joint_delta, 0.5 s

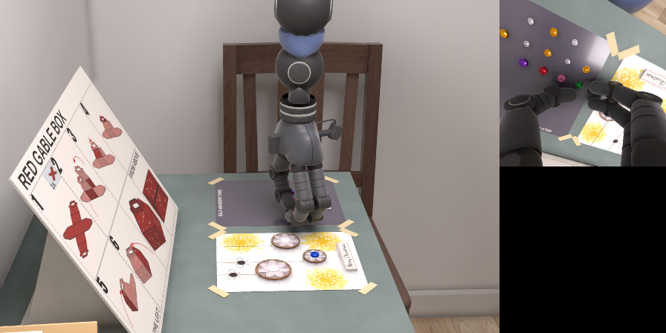R joints -32 114 4 124 -54 2 63, 514 -551 815, 0 1 -100, 35 94 1, 18, tips 0 -21 158, 15 20 160, -15 20 160. Torso joints 638. Base. Camera 1353 210 1426, -63 -65 -42, -72 69 1

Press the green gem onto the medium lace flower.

R499497494498500494496499t500499500i500500500m500499500 B500500500
